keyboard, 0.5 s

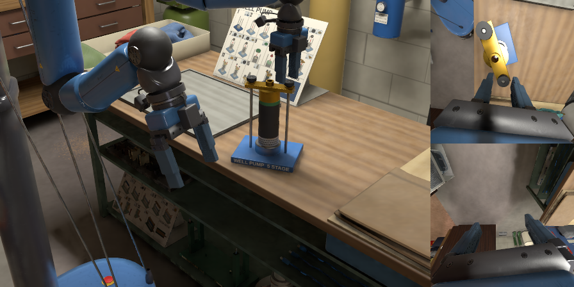R -50 506 817, 30 93 -21, 58 0 82, 94. L 180 535 1318, 0 100 0, 76 0 65, 39. Base. Camera 794, -1 49 87, 100 2 0

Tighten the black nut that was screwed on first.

L> d5 f13 s1 q1
